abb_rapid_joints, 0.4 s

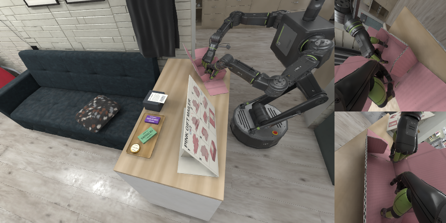R joints 90 30 -96 85 85 -45 -7, 571 -43 17, 16 -7 -99, 47 88 1, 49, tips 12 2 124, 15 88 126, 6 44 73, -10 41 65, -21 40 58. L joints 74 35 -69 87 84 -59 -49, 578 94 32, 40 5 -91, -6 100 3, 0, tips 15 -34 107, 19 -50 108, 7 -45 62, -10 -43 56, -22 -42 51. Torso joints 364. Base. Camera 768 1011 761, 12 -65 -75, -99 -2 -13
T_ROB_R: MoveAbsJ [90.0,29.7,-96.1,85.3,85.3,-45.4,-7.4], vmax, fine, tool0;
T_ROB_R: g_MoveTo 48.6;
T_ROB_R: Set_thumb [12.3,2.4,123.8];
T_ROB_R: Set_index [14.6,88.2,125.6];
T_ROB_R: Set_middle [6.2,43.8,73.3];
T_ROB_R: Set_ring [-10.3,40.6,64.8];
T_ROB_R: Set_little [-21.1,39.6,58.3];
T_ROB_L: MoveAbsJ [73.8,35.5,-69.4,86.7,83.6,-59.3,-48.7], vmax, fine, tool0;
T_ROB_L: g_MoveTo 0.0;
T_ROB_L: Set_thumb [15.4,-34.5,106.7];
T_ROB_L: Set_index [19.4,-49.6,108.0];
T_ROB_L: Set_middle [6.7,-45.4,62.4];
T_ROB_L: Set_ring [-9.8,-43.4,55.5];
T_ROB_L: Set_little [-22.2,-42.1,50.9];
Set_torso [363.7];
Set_base [0.0,0.0,0.0];

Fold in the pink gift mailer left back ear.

T_ROB_R: MoveAbsJ [88.7,29.3,-96.9,84.3,85.1,-45.1,-7.9], vmax, fine, tool0;
T_ROB_R: g_MoveTo 47.9;
T_ROB_R: Set_thumb [14.7,4.0,124.5];
T_ROB_R: Set_index [15.5,89.7,125.5];
T_ROB_R: Set_middle [6.3,43.8,73.1];
T_ROB_R: Set_ring [-10.0,40.6,64.5];
T_ROB_R: Set_little [-21.0,39.7,57.9];
T_ROB_L: MoveAbsJ [73.7,35.0,-69.5,85.7,83.9,-59.5,-49.3], vmax, fine, tool0;
T_ROB_L: g_MoveTo 30.9;
T_ROB_L: Set_thumb [14.7,-9.9,108.2];
T_ROB_L: Set_index [16.3,-74.2,107.4];
T_ROB_L: Set_middle [6.7,-44.2,68.5];
T_ROB_L: Set_ring [-9.8,-41.3,60.5];
T_ROB_L: Set_little [-22.3,-40.9,55.1];
